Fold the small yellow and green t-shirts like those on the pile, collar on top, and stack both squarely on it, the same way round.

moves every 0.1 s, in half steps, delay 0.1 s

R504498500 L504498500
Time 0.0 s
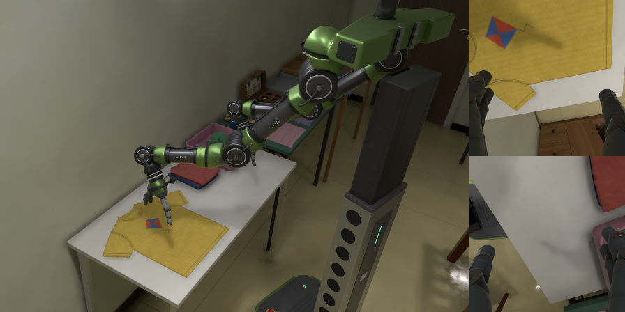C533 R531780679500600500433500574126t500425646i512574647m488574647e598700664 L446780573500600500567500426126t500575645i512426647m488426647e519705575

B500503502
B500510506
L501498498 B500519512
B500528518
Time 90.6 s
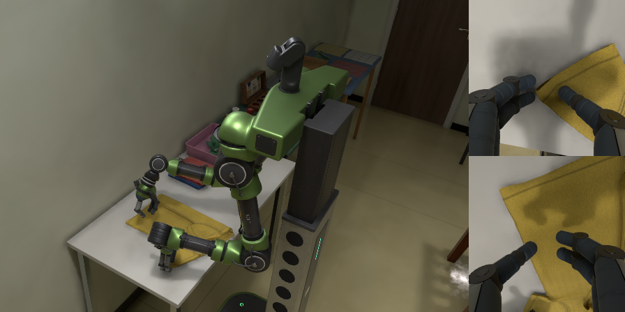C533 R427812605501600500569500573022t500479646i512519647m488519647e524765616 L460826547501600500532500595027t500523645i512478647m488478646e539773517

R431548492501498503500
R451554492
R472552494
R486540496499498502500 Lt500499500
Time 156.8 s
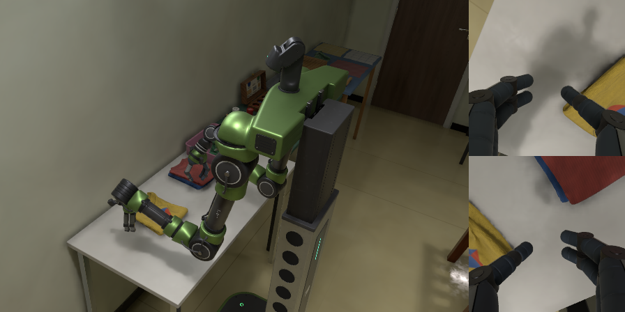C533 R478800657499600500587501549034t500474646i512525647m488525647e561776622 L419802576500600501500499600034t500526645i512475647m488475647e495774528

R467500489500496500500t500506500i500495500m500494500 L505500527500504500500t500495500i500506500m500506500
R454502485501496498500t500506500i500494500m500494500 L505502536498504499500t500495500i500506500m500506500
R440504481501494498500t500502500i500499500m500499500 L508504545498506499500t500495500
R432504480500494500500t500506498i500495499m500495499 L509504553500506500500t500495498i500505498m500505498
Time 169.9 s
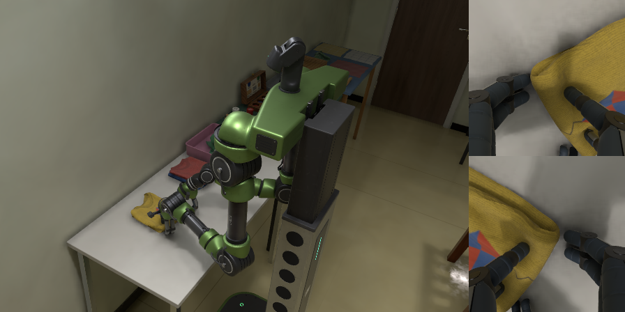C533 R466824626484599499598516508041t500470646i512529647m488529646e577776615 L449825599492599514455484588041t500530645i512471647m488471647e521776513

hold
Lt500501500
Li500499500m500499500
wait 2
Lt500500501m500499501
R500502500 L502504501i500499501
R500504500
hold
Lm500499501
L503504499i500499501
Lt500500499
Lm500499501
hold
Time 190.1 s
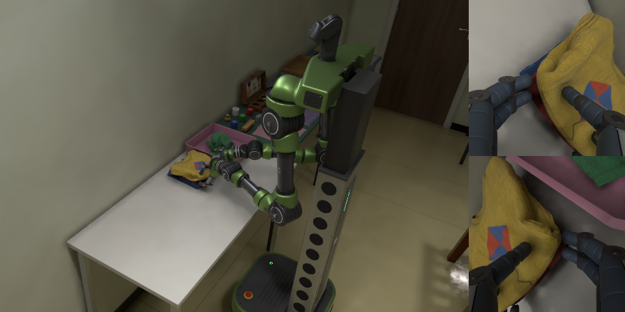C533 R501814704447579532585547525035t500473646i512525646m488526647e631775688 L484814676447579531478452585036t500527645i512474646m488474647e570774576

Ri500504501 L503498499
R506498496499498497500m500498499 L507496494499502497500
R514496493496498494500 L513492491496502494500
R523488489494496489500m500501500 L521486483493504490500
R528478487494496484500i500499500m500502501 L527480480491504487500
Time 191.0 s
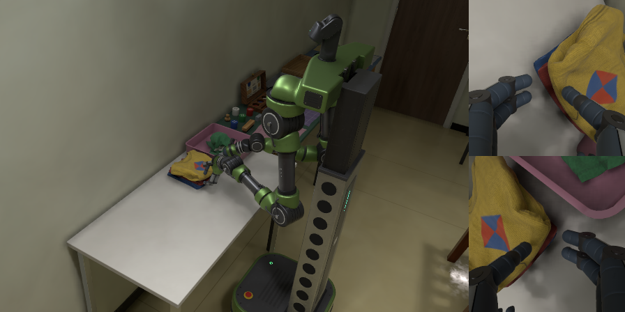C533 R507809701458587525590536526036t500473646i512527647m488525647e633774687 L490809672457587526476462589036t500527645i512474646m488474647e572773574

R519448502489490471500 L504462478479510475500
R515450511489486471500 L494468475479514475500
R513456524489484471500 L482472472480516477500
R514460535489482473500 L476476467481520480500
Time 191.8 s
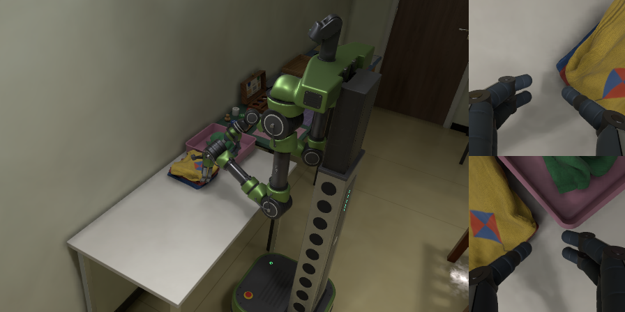C533 R513795709483598509591512539036t500473646i512526646m488526647e616776688 L485800662484598510488488599036t500527645i512474646m488474647e563776589

R511484552496484485500 L463492470490520489500
R509488546497486488500 L465494475493516492500
R507492536497490492500 L472496480494512493500
R503494526498492495500 L480498486495508496500
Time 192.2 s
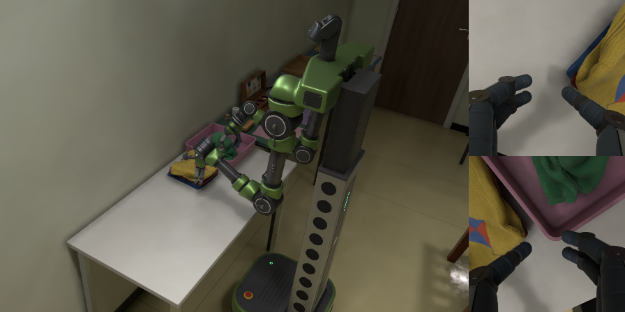C533 R515793717491599505588506547036t500473646i512526646m488526647e608776691 L479799657491599506498494600036t500527645i512474646m488474647e555776595

hold
R502498505
L501498498500502500500
hold
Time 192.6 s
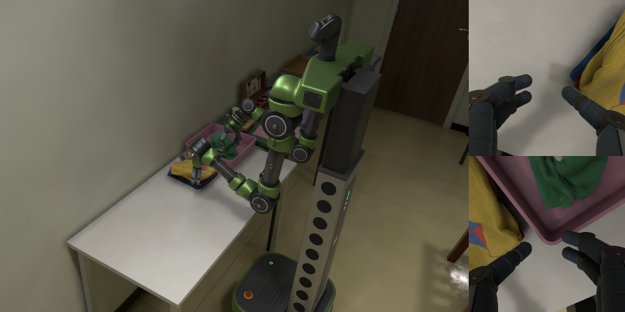C533 R515792720492600504587505549036t500473646i512526646m488526647e605776693 L477799655493600505501495600036t500527645i512474646m488474647e552776596

hold
R493500501t500503500i500499500m500498500 L493500501503502499500t500502500i500498500m500498500
R483500503499498502500t500511500i500491500m500490500 L483500503506506496500t500505500i500496500m500495500
R469500505t500512500i500489500m500488500 L471500506510510493500t500504500m500496500
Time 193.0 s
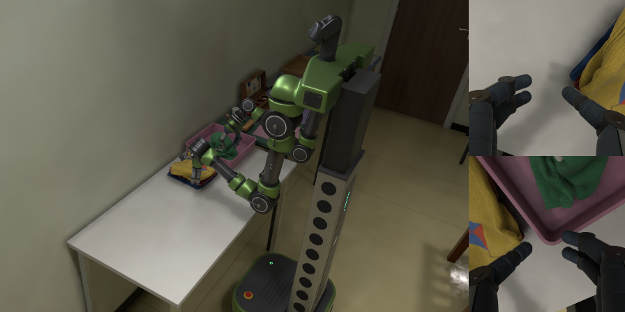C533 R515792720492600504587505549033t500474646i512526646m488525647e604776693 L477799655493600506502495600038t500528645i512473646m488473647e551776596

R456500508498496504500t500506500i500490500m500495500 L463502509513514491500
R445502510500496504500t500504500i500495500m500495500 L453504516518516489500
R436502510499496506500t500503499i500499500m500498500 L448506518521520488500
R431504510499494506500t500507498i500498499m500495499 L444506520524522487500
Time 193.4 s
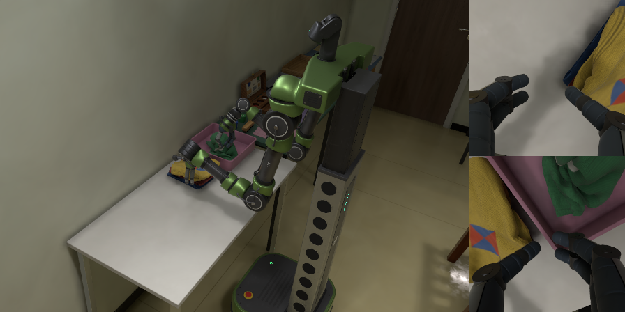C533 R507793722491599504586506551014t500484646i512515646m488516647e599775695 L470800658499599514510486599044t500531645i512470646m488470647e545775599

R431504510499494506500t500501500i500499500m500499500 L443504522526522488500
R431506510499494506500t500498500 L447506524526522488500
R434508509499494506500 L449506525527520489500
R435510507499494506500 L452508526527520489500
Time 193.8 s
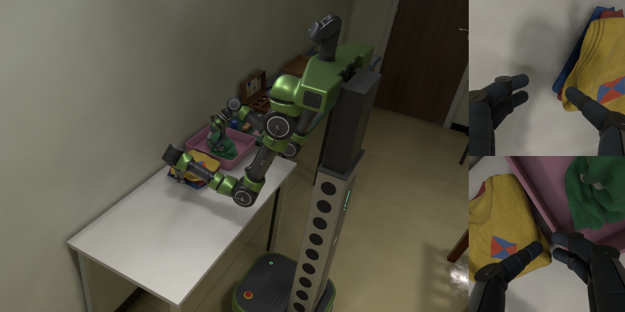C533 R495794723487599503584509554011t500486645i512514646m488514647e591773698 L461801662510596527520471594044t500531645i512470646m488470647e533773602

R435512507499494506500 L454508527527520489500
R436516505500494504500 L459510532528520491500
R438522506500494504500 L463512536528520491500
R440530505500494504500 L469514543529518489500
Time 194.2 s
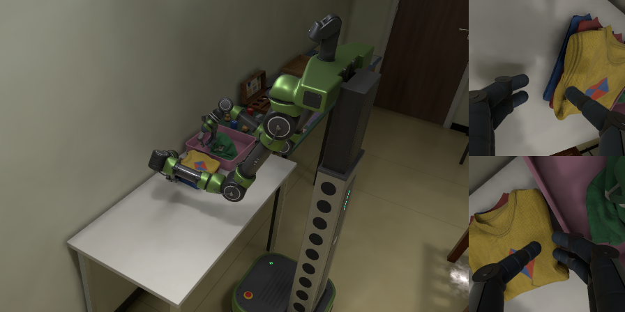C533 R483796724485599502581511557012t500485645i512514646m488514647e583770701 L453803667520589541529455585044t500531645i512470646m488470647e521769604

R441534503501494507500 L474514547529516489500
R446536503502494505500 L479514545528514491500
R453534502500494504500 L485512542525512494500
R464526501 L490510535520510496500
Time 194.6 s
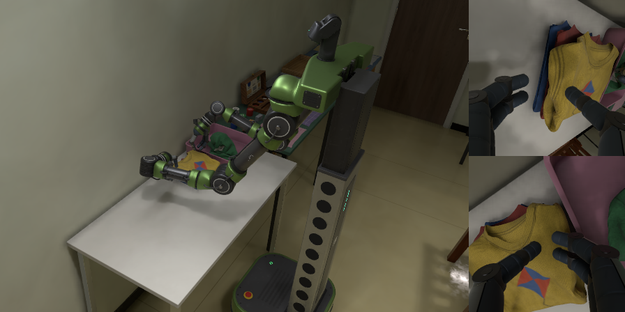C533 R473802725482598502579513560012t500485645i512514646m488514647e577768703 L449806675530580553533440573044t500531645i512470646m488470647e510763608

R476520500 L494508526515508496500
R487510500501498503500 L497504516
hold
hold
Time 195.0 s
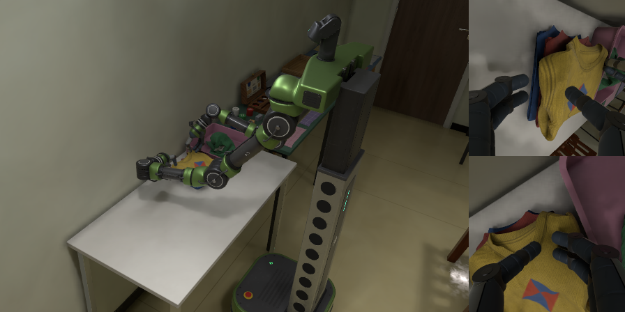C533 R469806725481598501578514561012t500485645i512514646m488514647e573766704 L447807680534574558535433566044t500531645i512470646m488470647e503758610

hold
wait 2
R503502499498500499500 L504502502
R503508499499500497500 L507504503
R505514498499500493500 L512510508
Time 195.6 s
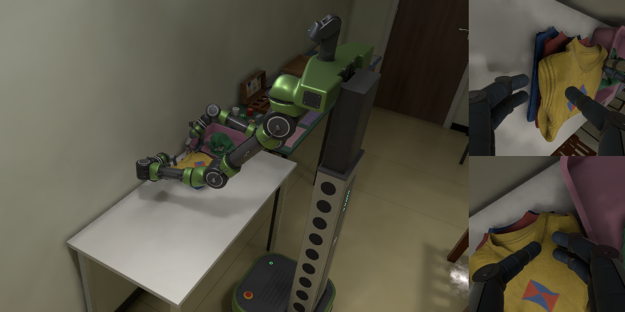C533 R469806725481598501578514561012t500485645i512514646m488514647e573766704 L447807680534574558535433566044t500531645i512470646m488470647e503758610

R506518496498500490500 L515514511
R507520494496500489500 L516518514
R507520494496500489500 L516518514
R506518496498500490500 L514514513
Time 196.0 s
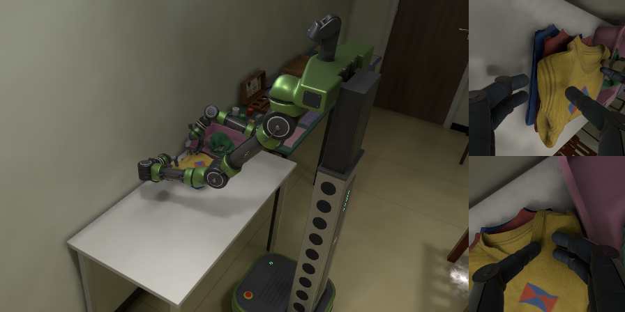C533 R469809725487599500578511561012t500485645i512514646m488514647e572765704 L449810682534574558535433566044t500531645i512470646m488470647e504758611

R505514498499500493500 L511510510
hold
R504504500499500497500
hold
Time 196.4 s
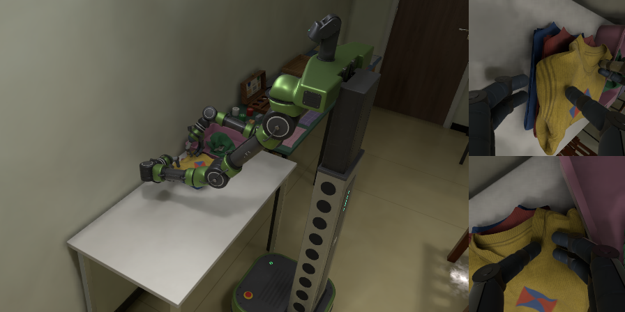C533 R470812724491600499579508561012t500485645i512514646m488514647e570764705 L451812683534574558535433566044t500531645i512470646m488470647e504758612

hold
hold
hold
R503498499
hold
L504498502
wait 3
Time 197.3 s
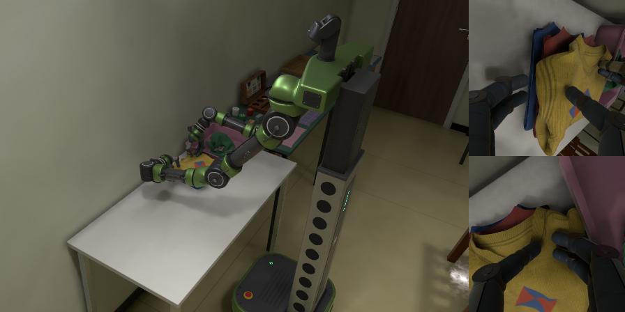C533 R470812724491600498579508561012t500485645i512514646m488514647e570764705 L451812684534574558535433566044t500531645i512470646m488470647e505758612

hold
hold
hold
hold
R502500501m500501500
hold
hold
hold
hold
hold
R503500499
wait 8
R501500498 L504496502
L505496504
R500498496 L507496508
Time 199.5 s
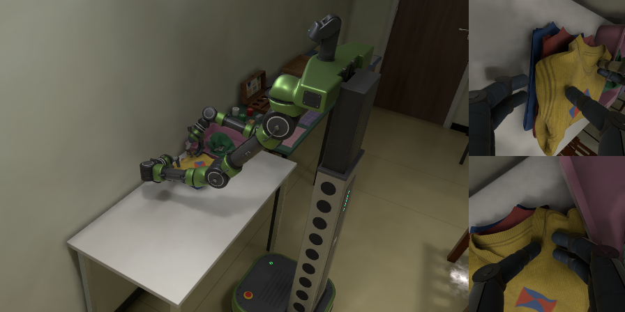C533 R470812724491600498579508561012t500485645i512514646m488514646e570764705 L451812684534574558535433566044t500531645i512470646m488470647e505758612

R499498493 L510496511
R497498492m500501501 L511496514
R497498492 L512494517
R497498492t500502500i500499500m500498500 L513494519
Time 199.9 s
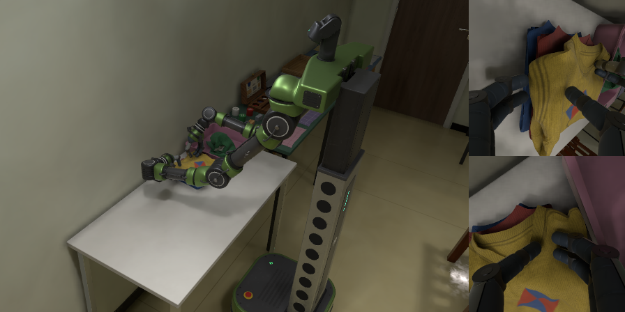C533 R470812723491600499579508561012t500485645i512514646m488515647e570764705 L452812686534574558535433566044t500531645i512470646m488470647e505759612

R497498492t500505498i500496499m500495498 L513492519
R497498492 L514490518
R496498494t500502499 L514488518
R498498495t500499501i500499500m500499500 L514490518
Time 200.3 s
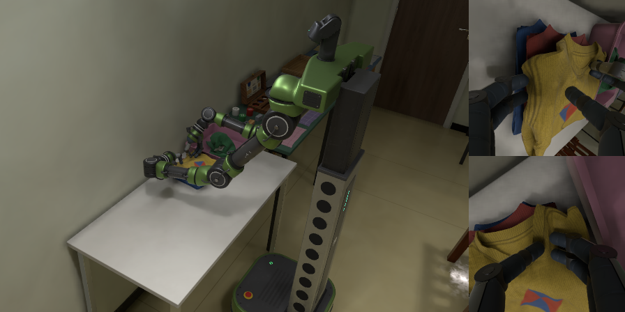C533 R469812722491600499579508561005t500489643i512511646m488511646e569764704 L454810689534575558535433566044t500531645i512470646m488470647e507760613

R498498495t500498501i500501500m500501500 L513492519
Rt500498501m500501501 L513494519
R499498497 L513494519
R499498497i500501501 L515496520
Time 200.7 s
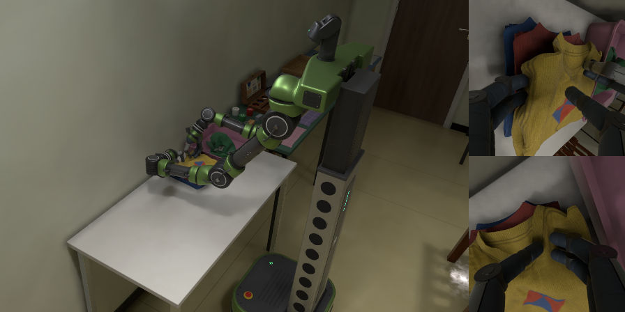C533 R468812721491600499579508561007t500487644i512512646m488512646e569764704 L456809692534575558535433566044t500531645i512470646m488470647e508760614

R497496496 L515496520
L514496518
R500498496 L514496518
R500498496 L513496519
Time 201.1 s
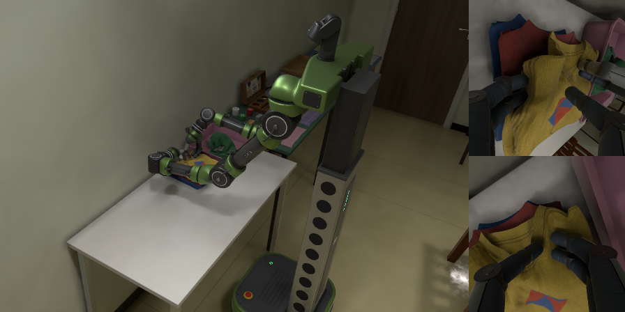C533 R468812721491600499579508561008t500487645i512513647m488512646e568763704 L458809695534575558535433566044t500531645i512470646m488470647e509761616

L515498520
L514498518
R501500498t500499501 L513498515
L510498511
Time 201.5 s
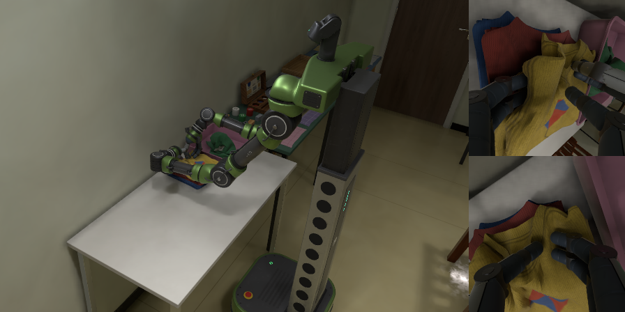C533 R467812720491600499579508561008t500487645i512513647m488512646e568763704 L459809699534575558535433566044t500531645i512470646m488470647e510761617

L509498509
R501498498
Ri500499500
L502500501
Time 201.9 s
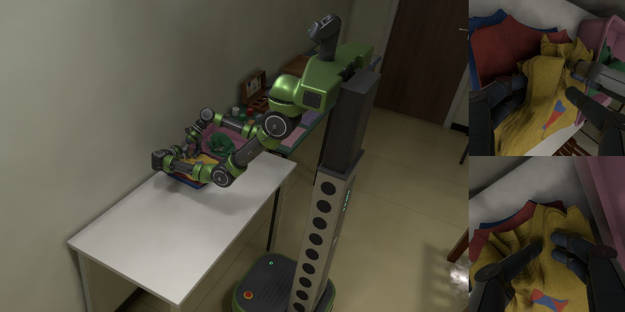C533 R467812720491600498579508561009t500486646i512513647m488512646e568763704 L461809700534574558535433566044t500531645i512470646m488470647e511761617

hold
Rt500501500
Lm500500499
R503496499
R502494501 L502498501497500501500
R504490502499500502500 L504498502495500502500
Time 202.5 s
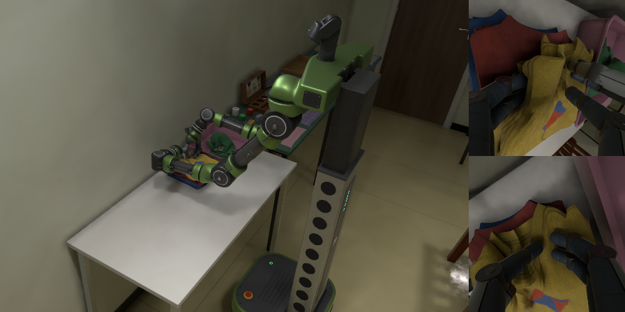C533 R467812720491600498579508561008t500487646i512512647m488512646e568763704 L460809700534574558535433566044t500531645i512470646m488470646e511761617

R505486504496500503500 L503498504491502505500
R508486506494500504500 L505500504490502507500
R512490512493500506500 L505500504487500509500
R517494517493500506500t500498500i500502500m500502500 L505500504485500508500m500500501
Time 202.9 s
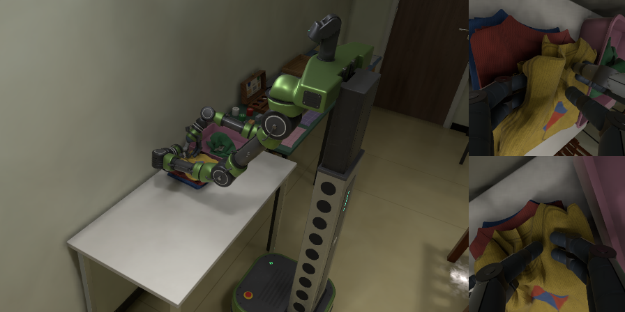C533 R467810721490599497579510561008t500487646i512512647m488512646e569764704 L460809701533577554536437568044t500531645i512470646m488470646e511761618

R520498518493500506500 L505500504485500508500
R519502516494500504500 L505500504484500510500
R515508511 L505502504482500511500
R508512506 L506502505479500512500
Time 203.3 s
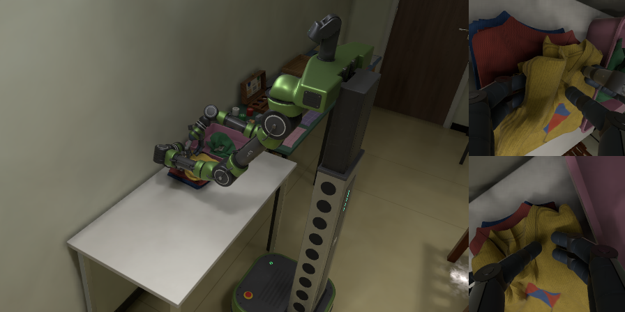C533 R470810723487599493578515561011t500485646i512514647m488514646e571765705 L461810701528583547539445574044t500531645i512470646m488469647e513761619

R505514503 L506502505479500512500
R504516502 L505502504483500512500
R502512501 L504500502487500509500
R503508499 L504500502
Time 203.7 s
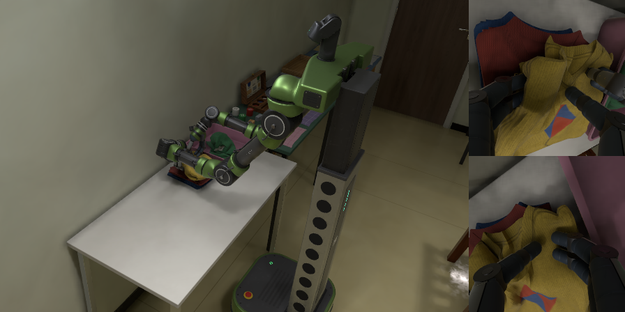C533 R471812724487599492578515560011t500485646i512514647m488513646e572765706 L461810702522590537543457579044t500531645i512470646m488469647e514762621

hold
R503504499
Rm500502501
hold
Lm500500499
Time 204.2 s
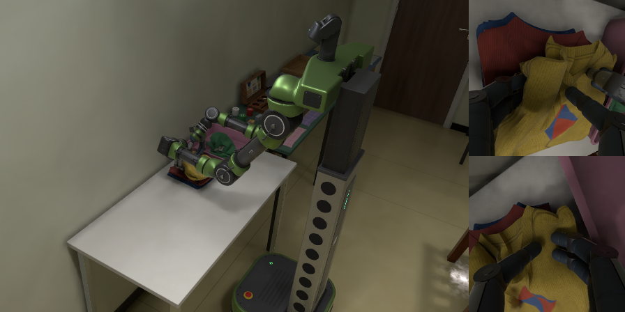C533 R471813724487599492578515560011t500485645i512513646m488513646e572765706 L461811702520592534544460581044t500531645i512470646m488470646e515762621

hold
Ri500502501m500503502 Lt500499500i500501500m500502499
L501500498t500490500i500509500m500510500
L500500496504500497500t500488500i500511500m500511500
L497500492509500495500t500488500i500511500m500511501
Rm500504501 L496500489515498492500t500495500i500504500m500504500
L494500489518498489500t500496500i500504500m500504500
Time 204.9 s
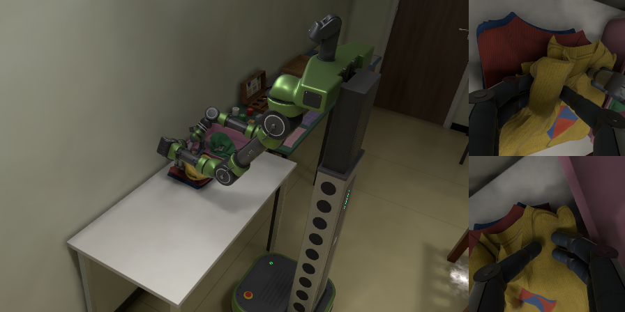C533 R471813724487599492578515560011t500485645i512514647m488513647e572765706 L461811702522591536544458580024t500520645i512480646m488479646e514762621

L495500487521498488500t500494498i500504499m500504499
L493500486524500487500t500487495i500510497m500510497
L493502486524500487500t500482492i500514495m500514495
L494502489524500487500t500488495i500509497m500510497
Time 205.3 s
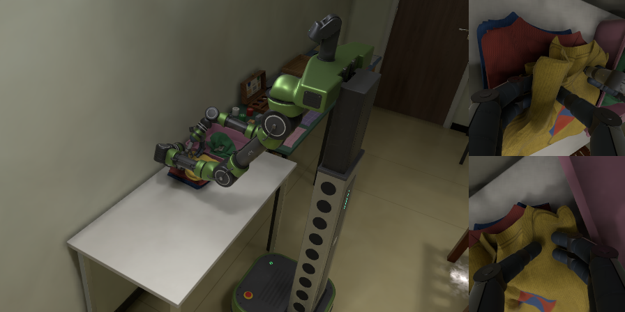C533 R471813724487599492578515560011t500485645i512514647m488513646e572765706 L460811700527584546540446575011t500513644i512485645m488484646e513762618

L494502489524500487500t500493498i500506499m500506499
Rm500504502 L496502489524500487500t500496499i500503499m500503499
Ri500502501 L498500490521500488500t500497500i500502500m500502500
L499500493518500491500t500499500i500501500m500501500
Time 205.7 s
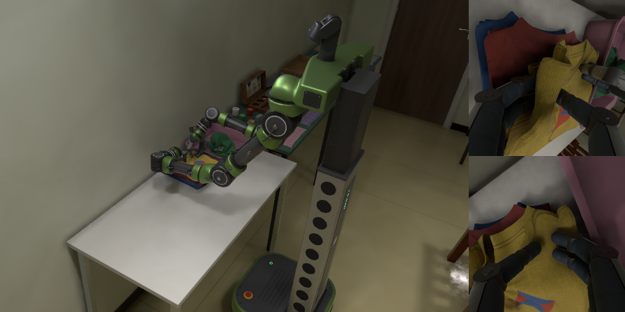C533 R471813724487599492578515560012t500485646i512514647m488513646e572765706 L459811698534575557535434566006t500511644i512488645m488488645e510760617

L498500495512500493500t500499500i500500501m500499500
Rm500505501 L502500496509500495500t500500501
Ri500502500 Li500500501m500499500
Lt500501500m500500501
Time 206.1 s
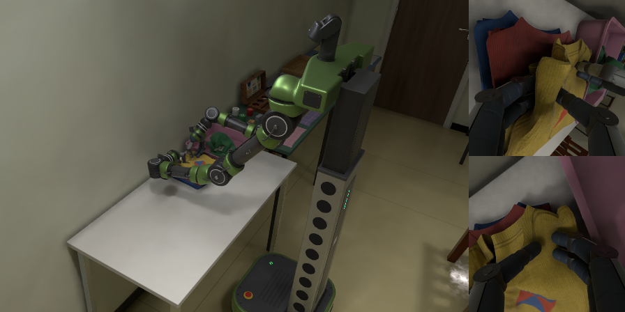C533 R471813724487599492578515560012t500485646i512514647m488514647e572765706 L459811697537568564531426560008t500512645i512487646m488487645e507759617

L502498501t500499500
hold
Lt500499500
hold
Lm500501500
Rm500504502
hold
Ri500501501
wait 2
Rm500505502
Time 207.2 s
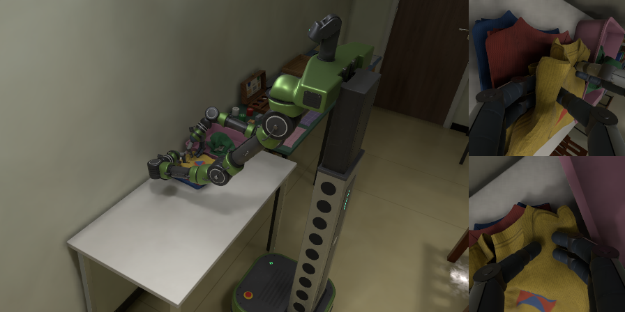C533 R471813724487599492578515560011t500486645i512514647m488514647e572765706 L459811698537567564531426559009t500513645i512486647m488486647e507759617

hold
hold
Rt500501500
hold
hold
hold
Rt500499500
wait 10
R503502499 L501498498
R501502498m500505501 L500498496
R500502496 L497498492
R500502496 L496500489
R499502493 L494500489
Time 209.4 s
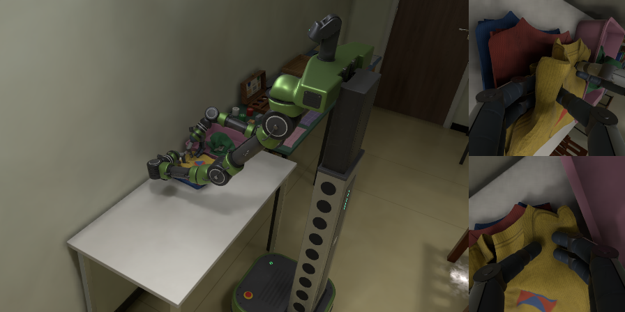C533 R471813724487599492578515560012t500485645i512514647m488515647e572765706 L458811697537567564531426559009t500513645i512486647m488486647e507759616

R498502490 L493500486
R496502489 L492498485
R496502489m500502501 L491498482
R496502489m500501501 L492498485499500497500
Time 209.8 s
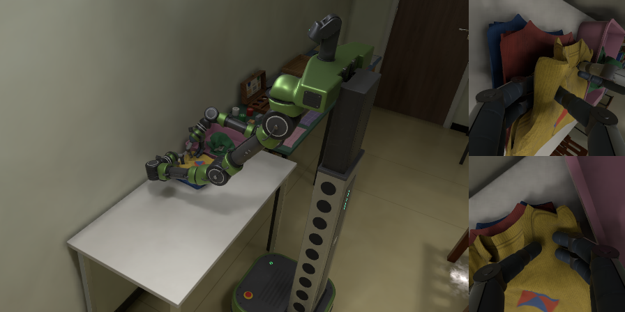C533 R470813723487599492578515560014t500485645i512515647m488517647e572765705 L457811695537567564531426559009t500513645i512486647m488486647e506758616

R499502488i500499500m500500501 L493500486
R498502490m500499501 L496500489
Ri500499500m500498500 L497498492
R501502494m500498500
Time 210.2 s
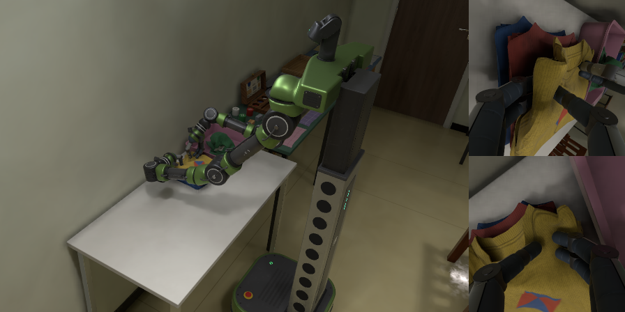C533 R469813722487599492578515560013t500485645i512515647m488517648e571765705 L455812693538567564530426560009t500513645i512486647m488486647e504757615

Rm500497500
Ri500499500 L501498498
hold
Rm500498499
Rm500498499
Ri500500499m500498499
hold
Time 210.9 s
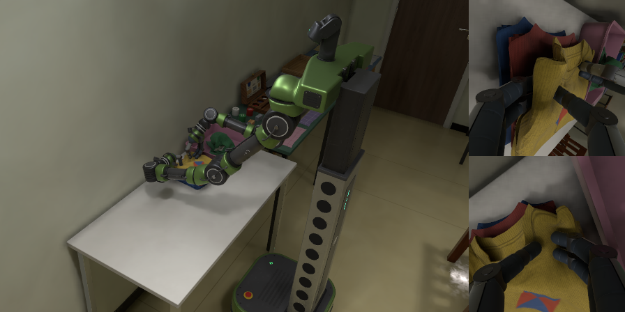C533 R469813721487599492578515560011t500485645i512513646m488514647e571765705 L455812692538567564530426560009t500513645i512486647m488486647e504757615

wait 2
L503498499496500503500t500501500m500499500
Ri500501501 L503498499493500506500t500507500i500494500m500494500
L501496498487500509500t500514500i500487500m500487500
L502496496481500513500t500516500i500485500m500485500
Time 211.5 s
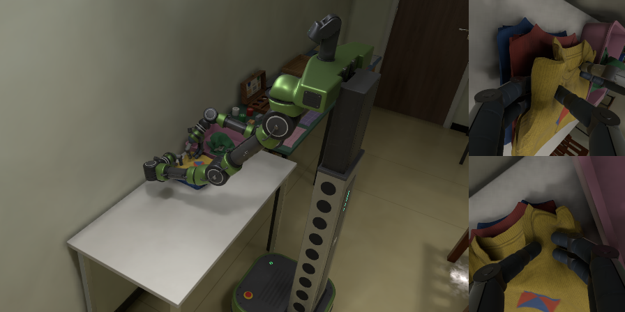C533 R469813721487599492578515560011t500485645i512514646m488514646e571765705 L455812692537569562532428562016t500517646i512483647m488483647e505758615

L500496496475500517500t500512500
L497496492472500518500i500494500
L496496489471500520500
L493496486469500519500
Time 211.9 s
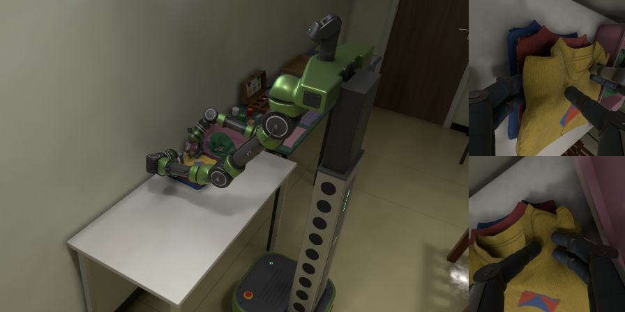C533 R469813721487599492578515560011t500485645i512514646m488514646e571765705 L454811691530580551538441571043t500531646i512471647m488470647e508760615

L491498482472500518500
Rm500500501 L490498480475500515500
Rm500501500 L491500481479500512500
Ri500501501 L492500483484500510500
